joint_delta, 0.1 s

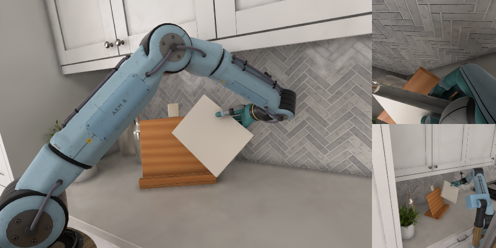R joints 28 43 -5 80 71 92 -20, 832 -179 1172, -28 96 -8, 89 22 -40, 16, tips 14 30 124, 21 61 125, 4 61 125, -13 60 122, -30 59 110. Torso joints 659. Camera 47 -578 1362, 79 56 -23, 55 -83 -11

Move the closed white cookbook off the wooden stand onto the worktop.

R514434456617494438487485t510543477i499475489m500489496r500496499l499499500
